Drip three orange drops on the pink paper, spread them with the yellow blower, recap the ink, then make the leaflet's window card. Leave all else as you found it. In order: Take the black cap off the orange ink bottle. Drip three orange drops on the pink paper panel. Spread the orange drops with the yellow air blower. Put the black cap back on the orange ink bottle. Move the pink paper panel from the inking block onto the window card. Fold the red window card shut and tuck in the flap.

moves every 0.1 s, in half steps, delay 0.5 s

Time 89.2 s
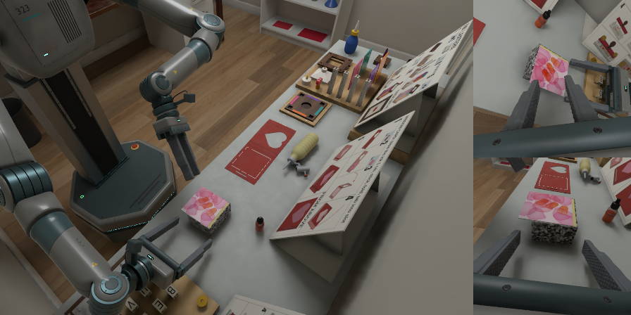C551 R466688336551547572582500442108e370640345 L466667367537565434485434426044e473626491

L484530496479456514500
L501544494481456515503
L516556490482456513500
L524562487482458513500
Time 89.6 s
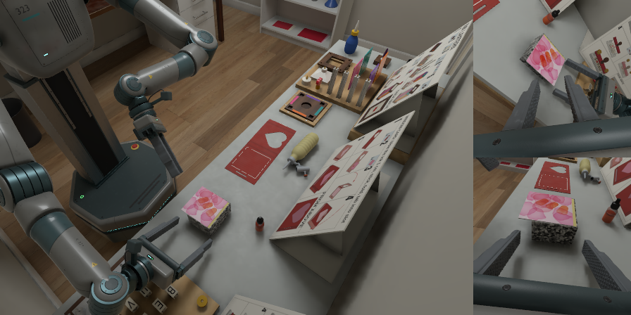C551 R466688336551547572582500442108e370640345 L454665368548561436507425434044e465636483

L525556490484464510500
L520544492487474509500
L513524497491484504500
hold
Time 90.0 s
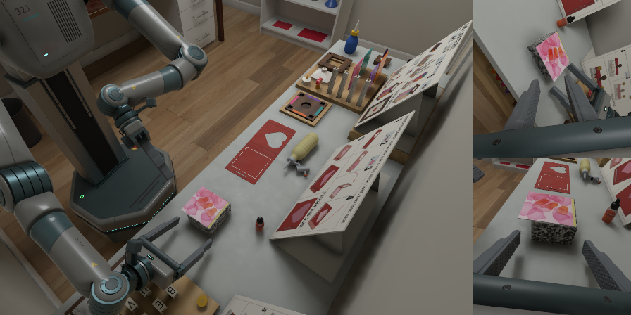C551 R466688336551547572582500442108e370640345 L451670367558558443529420448047e455646477

hold
hold
hold
hold
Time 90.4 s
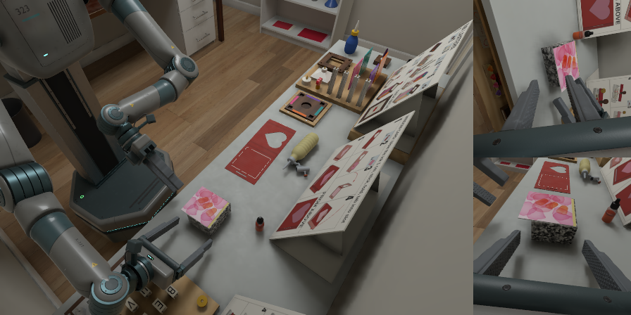C551 R466688336551547572582500442108e370640345 L455679365566558451545418463047e447653473

hold
R496494504
hold
R496494504
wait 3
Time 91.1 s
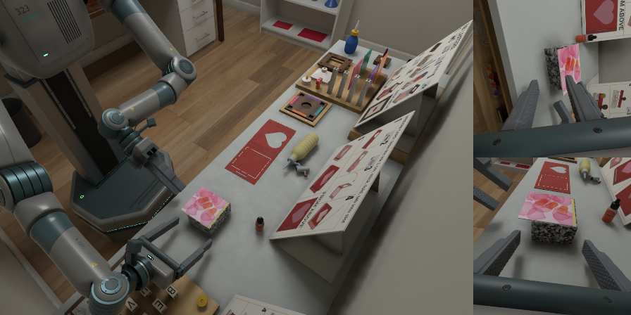C551 R466688336551547572582500442108e370640345 L455681365567557452547418467047e446654473

R512504521 L509498496
R524512537 L522500487
R536518554 L538500474
R539518557500502500500 L550500467
R536514554 L547498468
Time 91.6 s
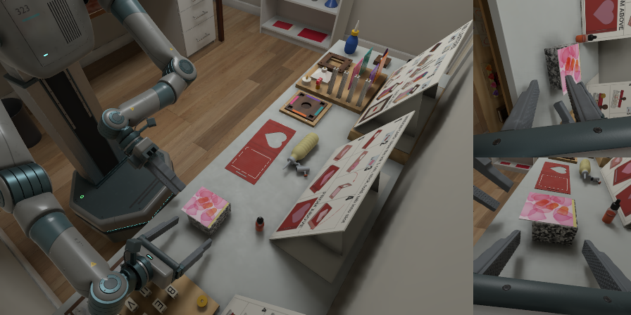C551 R466687336551547572582500442108e370641345 L455681365567557452547418467047e446654473

R530508548 L538496472
R523502538 L528496480
R515500528500500500460 L521496484
R508500515500500500460 L518498491
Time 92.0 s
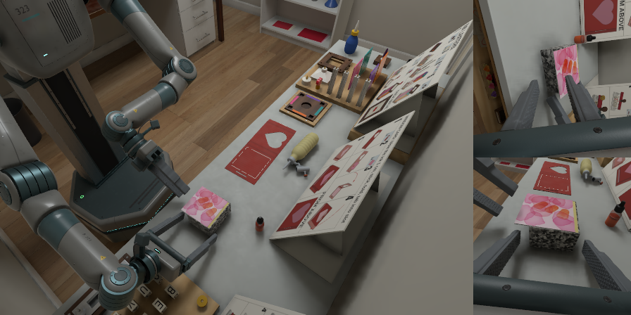C551 R470690341551547572582500442108e371642347 L459681362567557453547418467047e446653472

R502498510500500500460 L513498493
R501498507500500500490
R501498507500500500490
R501498507500500500490
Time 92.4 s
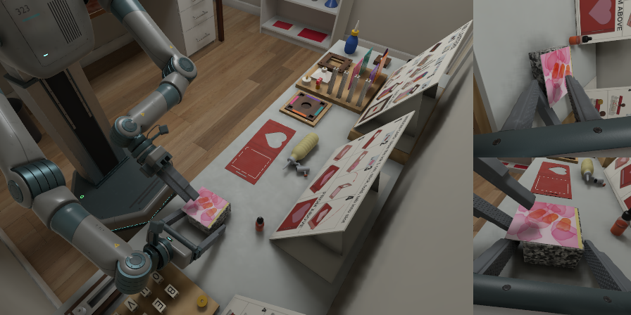C551 R476691349552547572581500442106e373646351 L466681357567557453547418466047e447650470

hold
hold
L499496502500500500463
hold
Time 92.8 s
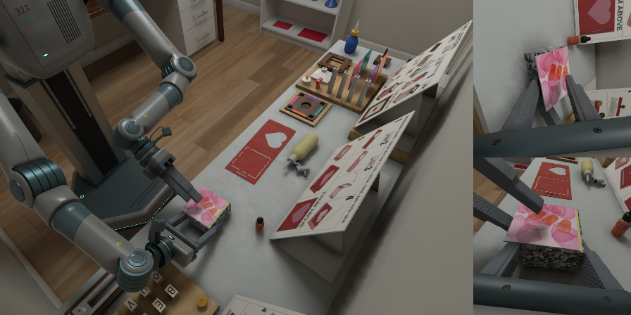C551 R476692349552547572581500442082e374646352 L468681355567557452547418466047e447649469

L502494501
hold
L504500500
L505502498
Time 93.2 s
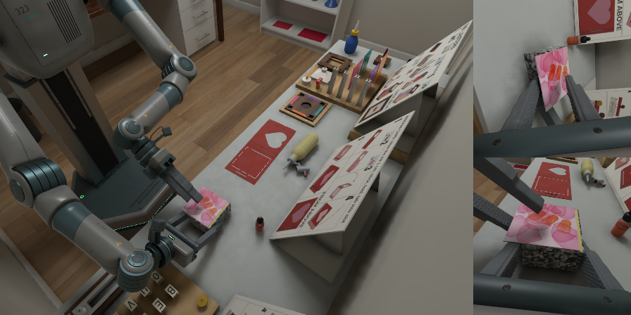C551 R476692349552547572581500442082e374646352 L468681355567557452547418466041e447649469

L508502497
L509502496
L508502497
hold
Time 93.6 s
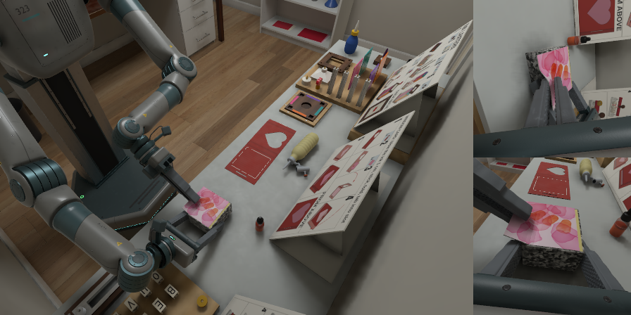C551 R477692349552547571581500441082e374646352 L468681356567558453547418466010e447649469

hold
hold
hold
L502498501498500499491
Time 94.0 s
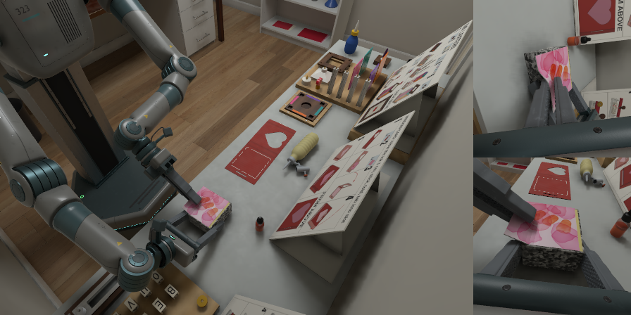C551 R477692349552547572581500441082e374646352 L469682355567558453547418466010e447649469

hold
hold
hold
hold
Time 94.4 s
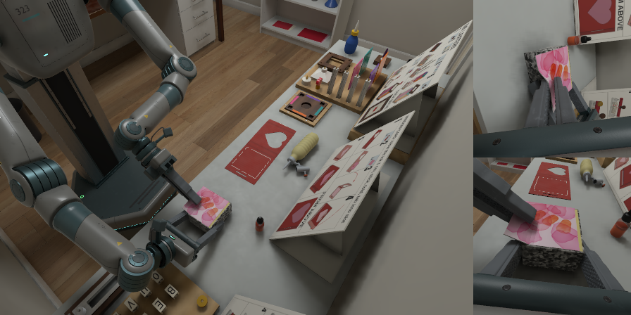C551 R477692349552547572581500441082e374646352 L469682355566558452547418466009e447649469

hold
R496502507 L498494504
R496508507 L497484505
R496510507 L495478506
R496514507 L492470507500500500500e509486496
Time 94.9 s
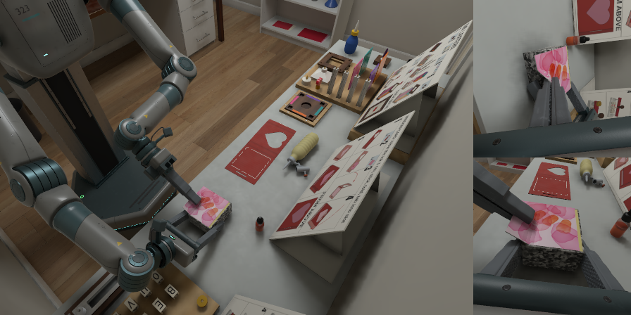C551 R477692349552547572581500441082e374646352 L469681355567557452546418467001e447649469

R496516507 L489464508
R496518504 L487458509
R495520502 L481454511
R496524500 L479448512
L477444511
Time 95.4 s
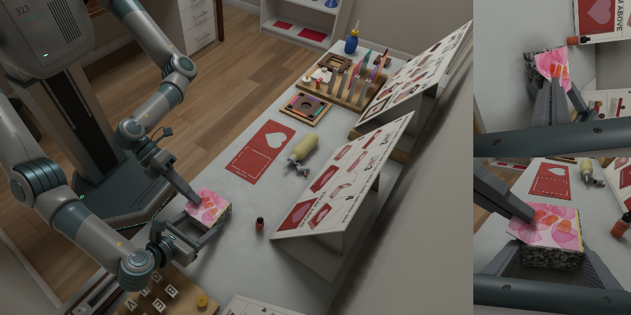C551 R477692349552547572581500441082e374646352 L469681355566558453547419466001e447649469

L474440512
R497526492 L472434511
L475446514
R494518499 L491478509
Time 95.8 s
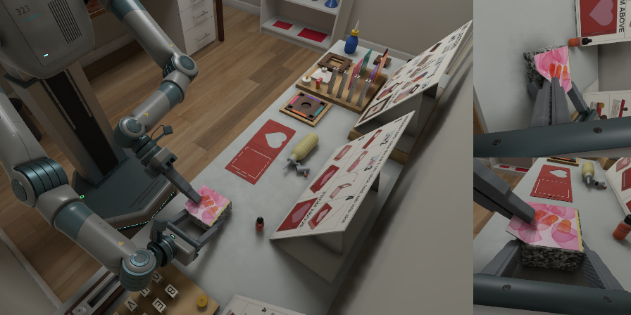C551 R477691351551545573582501442082e374646352 L469681356566560454549420465001e448648468

L496480504
hold
hold
hold
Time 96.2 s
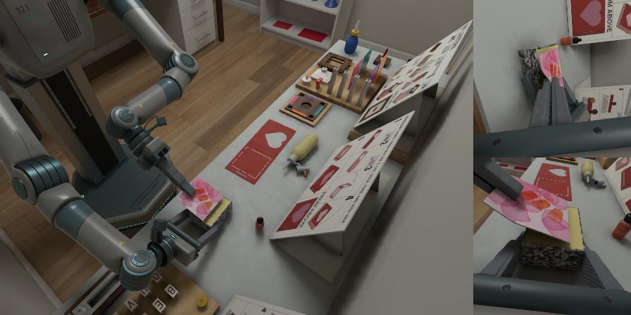C551 R477692350552546572581500442082e375645352 L465672358566558452547418466001e449647469

L500498500
hold
hold
hold
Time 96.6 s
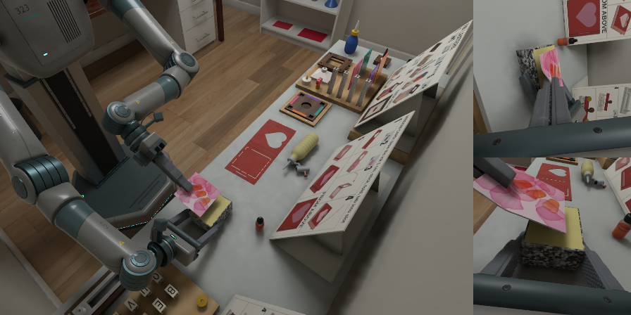C551 R477692350552546572581500442082e376645352 L464670359567557452547418467001e449646469

hold
L501500498
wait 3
R492510498 L503496499496500496500
R492502498496500503522 L503494499492500489500
R492498498e500502504 L505490503486500479500
R492494503e503500504 L509486509482500473500
R494494504e507496504 L521484529480500472500
R495490502 L540488549484500479500
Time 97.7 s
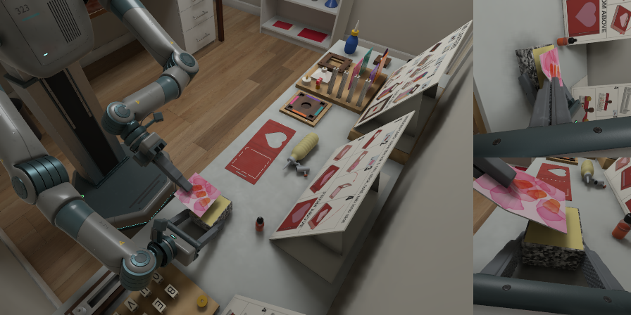C551 R477692350552546572581500442082e376645352 L464670358567557452546418467001e449646468

R495478497 L562494573487500485500
R490460493 L576498589492500489500e555504601
R487434487500502500500 L582502599495500493500e558498612
R487416489500504500500 L585502603496500494500e556492615
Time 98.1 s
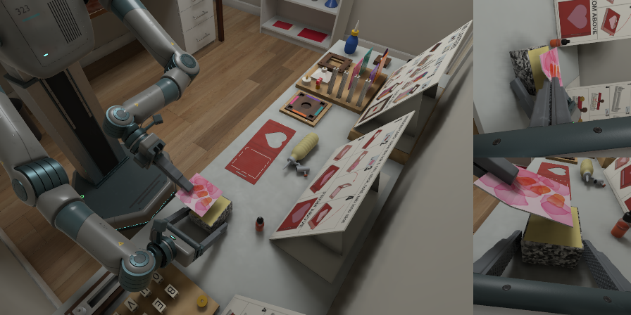C551 R477692350552546572581500442104e375646353 L465669358572548449539412472001e449648470

R506420510499510502500 L583504602496500496500e547492615
R529436537499516502500 L581508598496500496500e539492614
R554460567496524503500 L576516589
R570476584496528504460 L567524580497500496500
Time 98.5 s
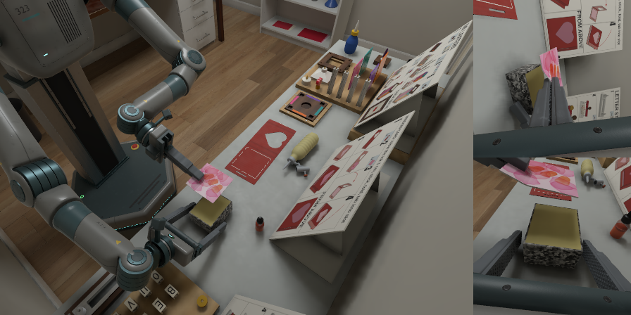C551 R476689349551547571581500442104e373646352 L474667368576536446529407479001e455650483

R578486595496532504460 L557536569
R579492597496532504460e521540557 L547546559499500497500
R579500597496532504460e525538562 L540554549
R579508597496532504460e533534568 L534558544
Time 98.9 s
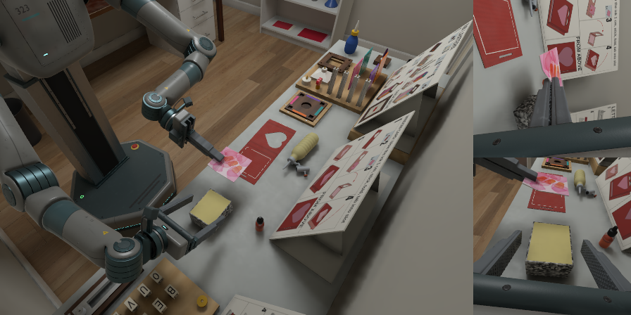C551 R477677349554549568578500438104e368648350 L488668385577532445526405481001e464649502

R578514595496532504468e537530570 L527552536
R574518593496532504500 L519538525
R563514576496526503500 L511522514
R547512559497520501500
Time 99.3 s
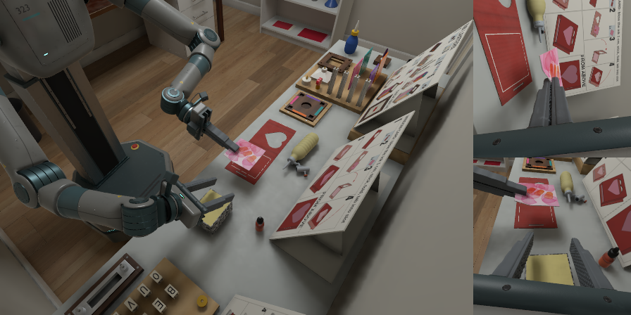C551 R489675364563553557566501425062e368656357 L499674397577530444525405483001e466649517

R526506533
R510502516500506500500
L497498501
hold
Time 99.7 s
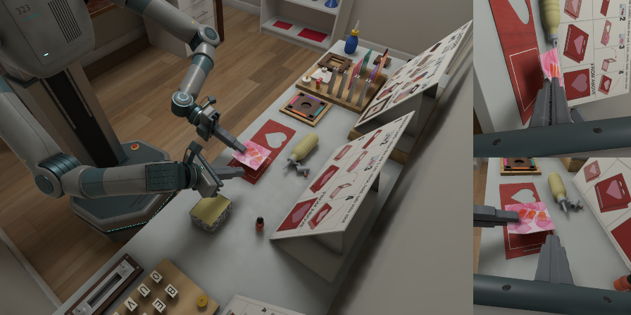C551 R502677380571556543551501414000e374661368 L504683403578530444524405483001e465651524

hold
hold
hold
hold
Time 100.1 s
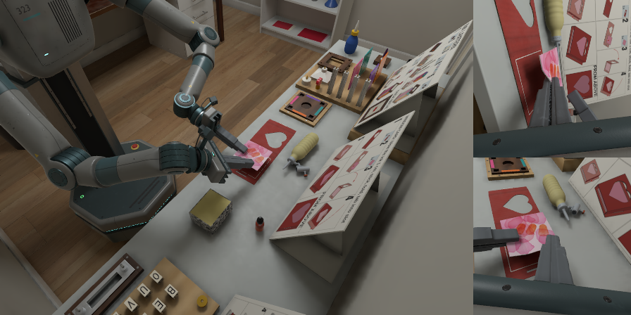C551 R509679387574557536544500410000e377663375 L504684404577530444524405483001e465652525

R497500496 L497496501
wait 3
R502504505 L495512497
R504512509 L491528496500502500500
R509526518498500499500 L491536496
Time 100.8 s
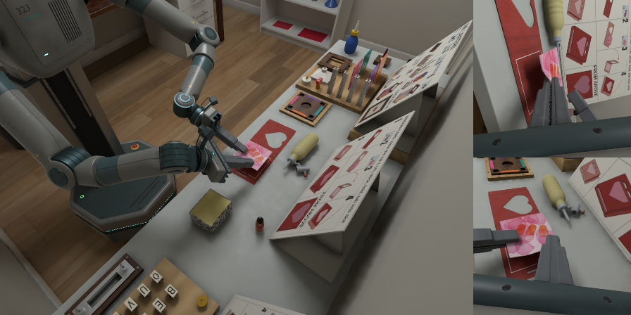C551 R509679387574557536543500410000e377663375 L504684404578530444524405483001e465652525

R513536522 L496530498e493508496
R513538522 L497522501e496504496
R512536517 L497516501
R506530510
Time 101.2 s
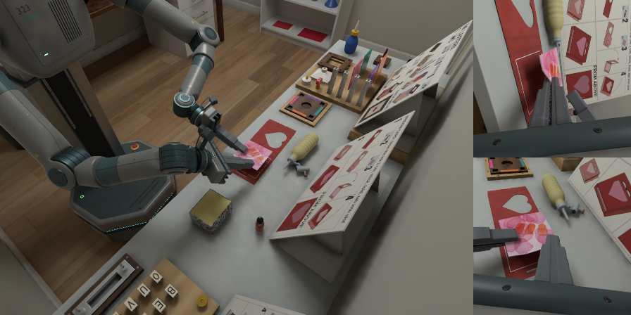C551 R509679387574557536543500410000e377663375 L504684404578530444524405483001e465652525

R502526505
R497524501
R497522501
R497518501 L499498502
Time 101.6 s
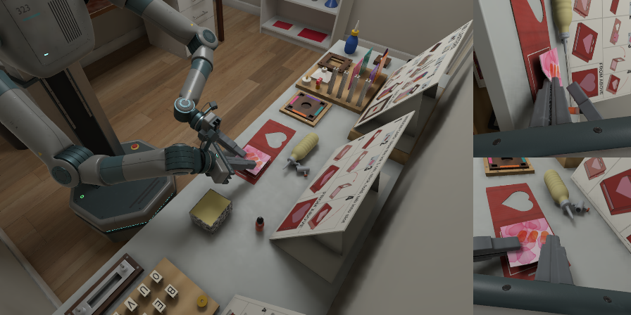C551 R511685390574557535543500410000e378664378 L504690403577530444524405482001e463654524

R497514501499500502500
R496510498
hold
hold
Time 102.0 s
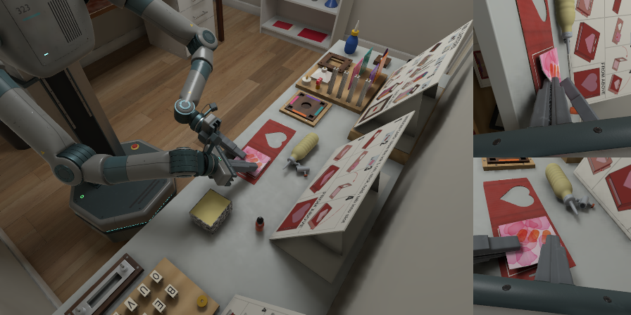C551 R512690392574557535543499410000e379664379 L503691403577530444524405482001e463654524

hold
R497508501 L500496500500500500512
L500492500
L500496500
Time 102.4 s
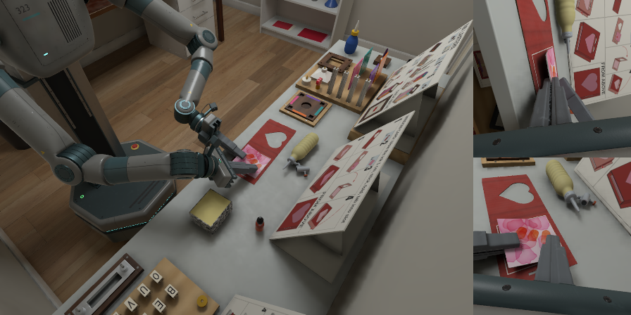C551 R512692392574557535543499410000e378665380 L503691403577530444524405482001e463654524

L500494500500500500500
hold
hold
L490496506
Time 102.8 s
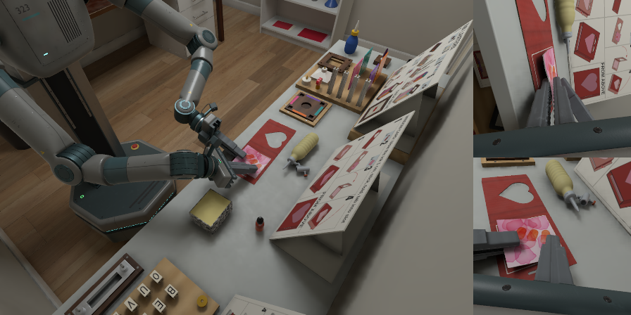C551 R512692391574557535543499410000e378665380 L504691403577530443524404483013e463654524

L480496513
L466496523
L458496530
L456496530
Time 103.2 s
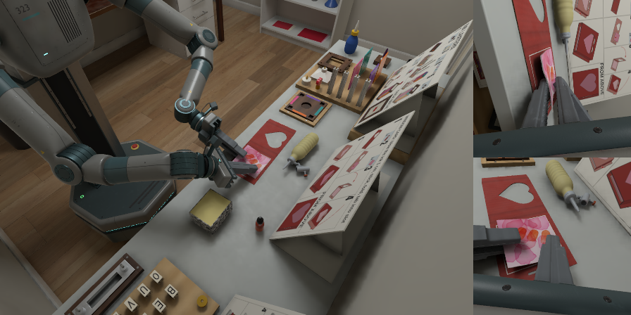C551 R512692392574557535543499410000e378665380 L504690403577530443524405482013e463654524

L465496525
L479498514e500500509
hold
hold
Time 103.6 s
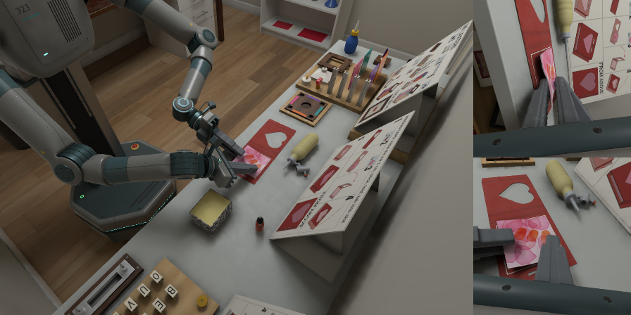C551 R512692392574557535543499410000e378665380 L501690405577530444524405482013e463654526

hold
R496498504 L497498505
R494492513 L496498512498500499500
R490488533e500510518 L496498527497500496500
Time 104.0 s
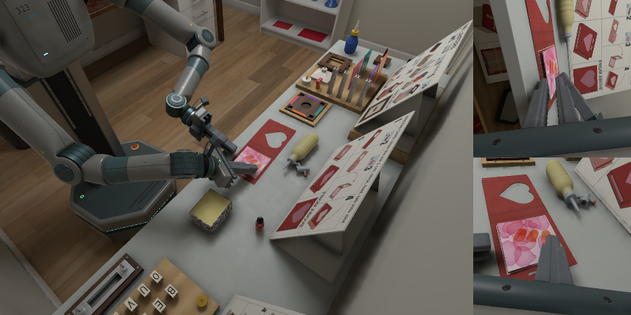C551 R512692392574557535543499410000e378665380 L495690410577530443524405482013e461656529

R488488550 L496498540496500494500
R488496550 L496500554495500493500
R491504536 L496502563494500490500
R496512518 L496502567494500490500
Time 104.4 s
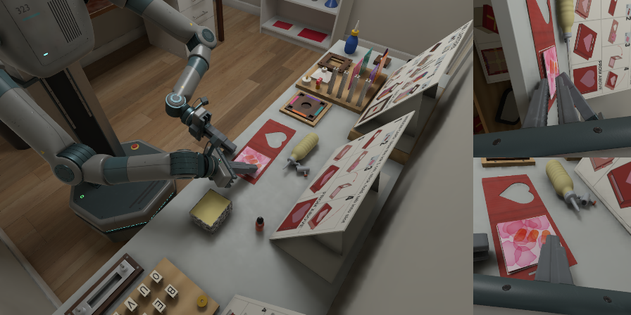C551 R512692392574557535543499410000e378665380 L495690410577530443524405482013e462655529

R496512507 L496502570494500490500
R497508501 L496500570494500490500e489494562
R496506500 L499502569492498489500e488494559
R495500497 L503504566492498489500
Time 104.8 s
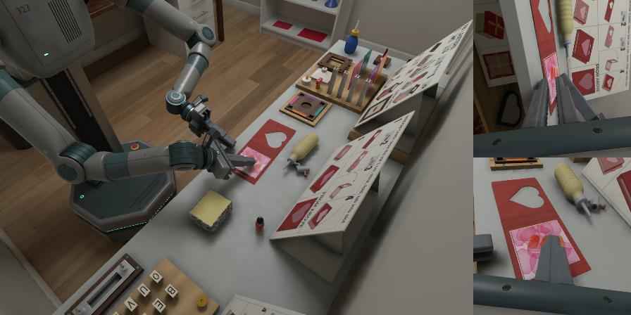C551 R511691399574558535543499410000e377667383 L494690417578526443521403485013e461656535

R496490496 L508504564494500490503
R491480491495492506500 L513506563494500490500
R487470489491482509524 L518504563494500490503
R482470482488472514500 L522508563494500490500
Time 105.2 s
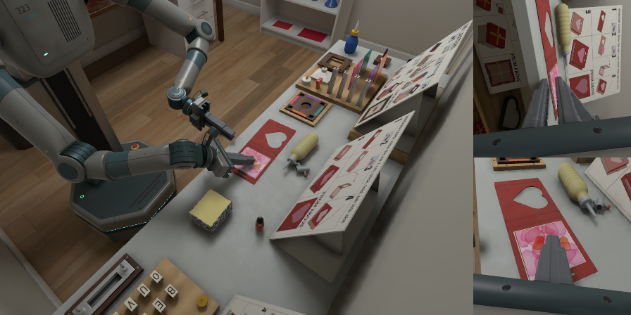C551 R510692400574557535543499410000e377668384 L494690429579520442516402488013e458656547

R478478478487466518540 L526508560494500490503
R475488474486464520537 L530510557494500490500e493486537
R471498472483462521540 L532510556491500491504e496486531
R472502471483462521538 L532510552493500492500
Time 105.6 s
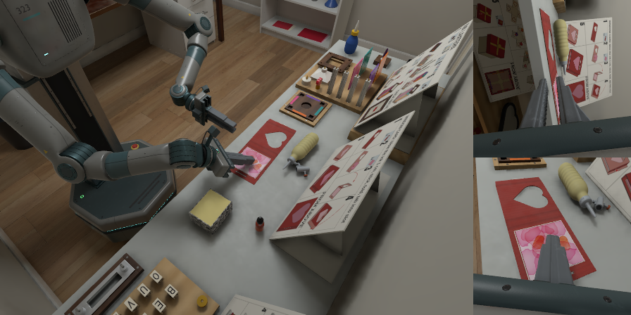C551 R510690400572559536545499411000e377668383 L496691440580513442510401492020e456655556

R470504470484462519538 L529508546495500493500
R472502471487466518500 L521506535496498494500
R475502474487470516500 L513504524
R482500482492480512500
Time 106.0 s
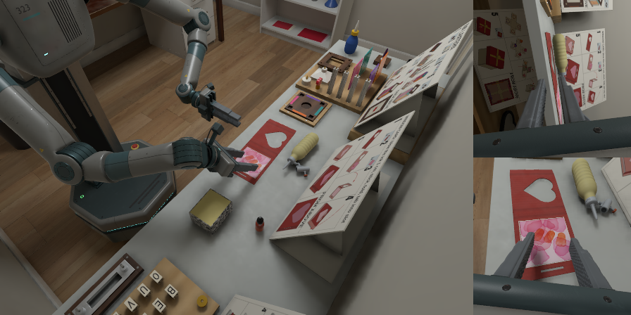C551 R507687397561567542559497419061e383658375 L500693449581507441505400496022e454653565

L502498505
hold
hold
hold
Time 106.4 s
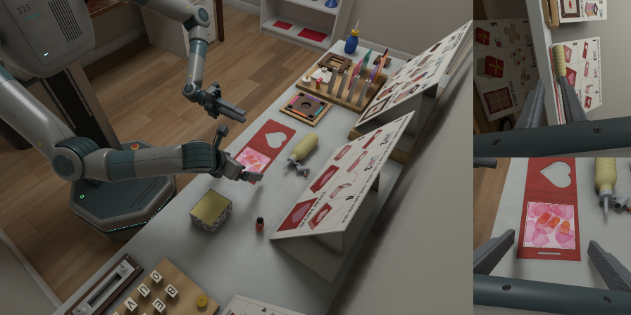C551 R502689391541578547577498436128e390648371 L505695457581501441501400499026e453650569

R498512499
R496524500
R496528500
R496522500
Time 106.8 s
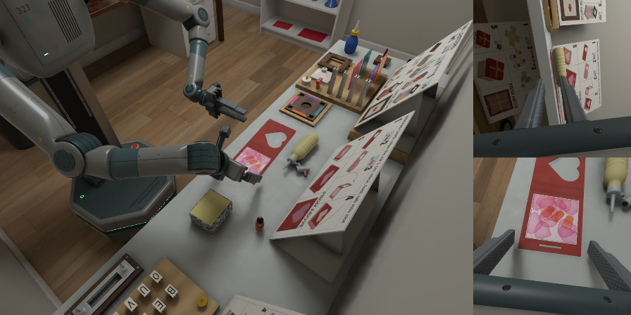C551 R501689390535581547581500441128e393642370 L506695458581500442500400500026e453650570

R498514499
R498508499
hold
hold
hold
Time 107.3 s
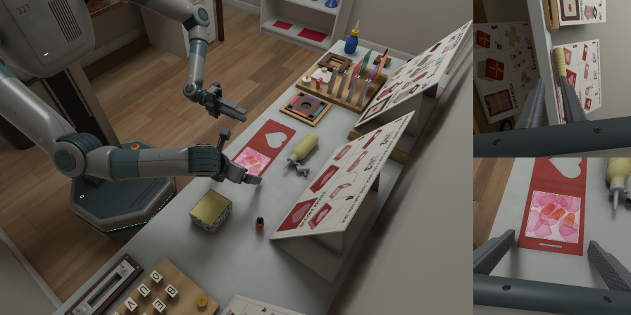C551 R501692390535581547581500441128e393643371 L506695458581501442500400500026e453650570

R498506499497500501495
hold
R497506501498500499495
R496506500500500500500
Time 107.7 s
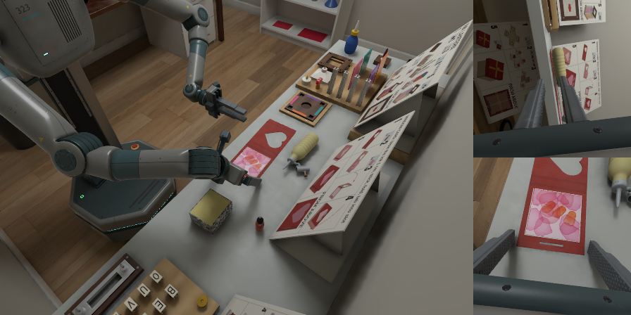C551 R501693390535581548581500441128e393643371 L506695458581500442500400500026e453650570

R496506500500500500495
hold
R496506500500500500495
R497506501500500500504
hold
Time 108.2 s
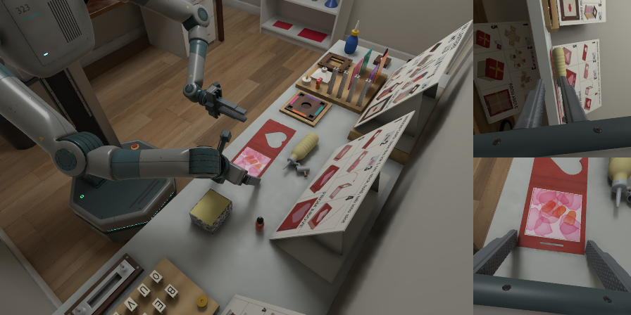C551 R501693390534581547581500441119e394643371 L506695458581500442500400500026e453650570

hold
R488506505500500500490
R479504514 L499498497
R464504527e469540500
R451502536e460548500 L500496496499502497500
R444502541e455552500 L502496496
R444500541 L504496497
R450500538 L505498494
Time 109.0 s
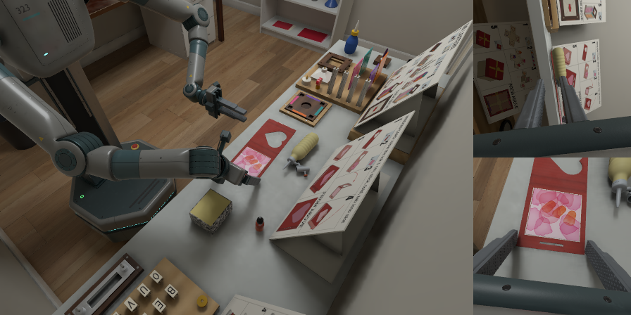C551 R501693390534581548581500441119e393643371 L506695458581500442500400500026e453650570

R461498530 L512498490
R476498517500500500500 L521498481
L527498478
L527498478
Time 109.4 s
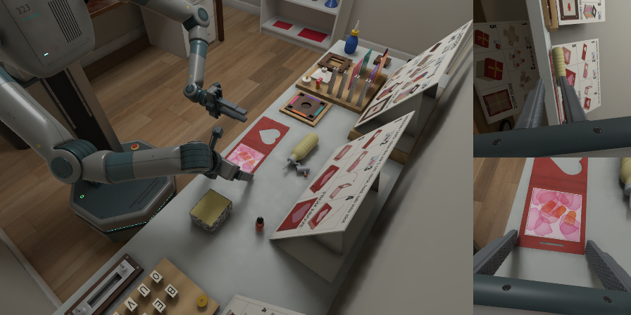C551 R494693395535581547581499441118e387651370 L506695458581500441500400500026e453651570

L521498484
L511496487
hold
hold
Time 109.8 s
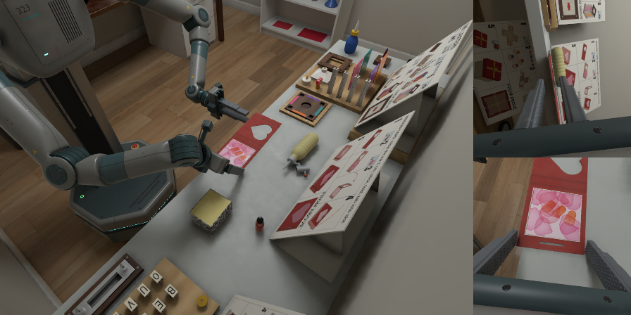C551 R488693400534581547581500441118e381656369 L508695456581499441499400500026e454651568

hold
L498498499500500500474
hold
hold
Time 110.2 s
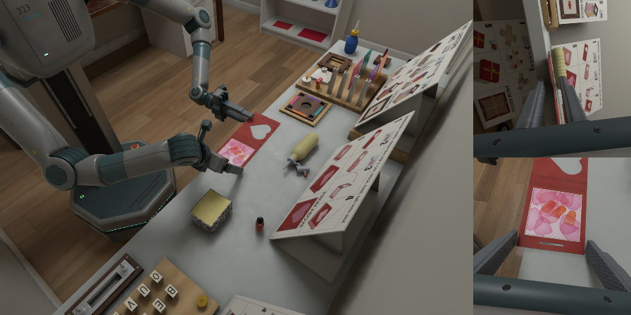C551 R487693400534581547581500441118e381656369 L513695453581499441499400500026e455651566

hold
hold
hold
L497488501507500495500e508490497
L497478501514500489500
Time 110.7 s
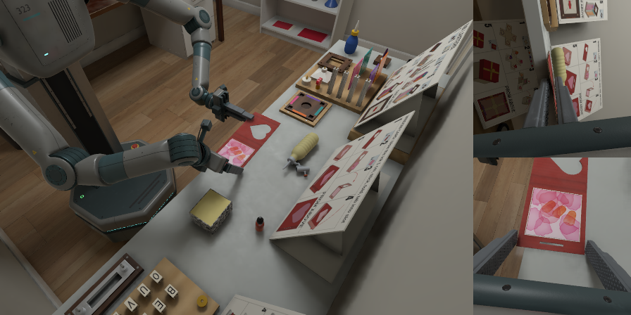C551 R487693400534581547581500441118e381656369 L513695453581499441499400500001e455651565

L496466498525500481500
L494458495532500476500
L493452492537500471500
L491452491538500472500
R498498499 L488452487538500472500
L487452485537500471500e522476491
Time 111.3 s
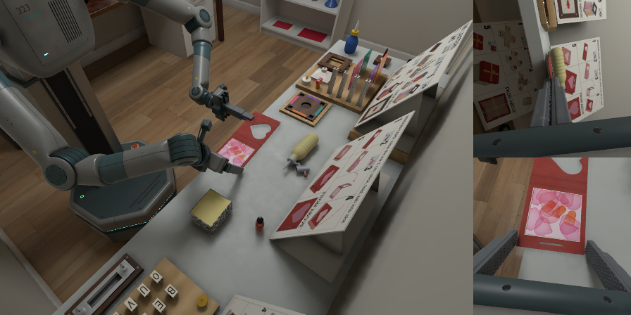C551 R487693400534581547581500441118e381656369 L513694453581500441497400497001e456650566

R499498497 L487454480537500471500
R502498496 L487454476538502470500
R504498496 L487456473539502470500
R504498496 L486458470538500472500
